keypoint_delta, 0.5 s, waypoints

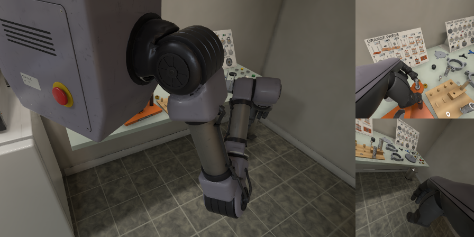R 300 485 673, -2 100 2, 41 -1 91, 31, tips 15 24 124, 22 69 125, 5 70 126, -11 40 66, -27 38 59. L -114 466 1062, 45 89 12, 42 -8 -91, 13, tips 13 -27 124, 22 -64 125, 5 -46 63, -12 -43 56, -28 -40 50. Base. Camera 1479, 3 58 81, 100 -6 0

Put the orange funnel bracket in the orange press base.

R500500500498501496501500505t500500500i500499500m500500500r500500500l500500500 L500517502494502507506499484t508466486i497533483m500500500r500500500l500501501 B500500500
